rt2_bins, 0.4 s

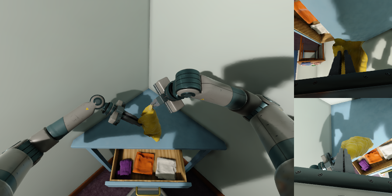R 512 -35 1121, 38 33 -86, -69 -51 -51, 2. L 503 42 957, -15 -83 -54, 98 -18 0, 10. Base. Head 0 49. Camera 134 1 1596, 66 0 -75, 0 -100 0

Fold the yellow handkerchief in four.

0 128 128 128 128 128 128 255 128 128 127 128 128 128 244 128 128 128 128 128
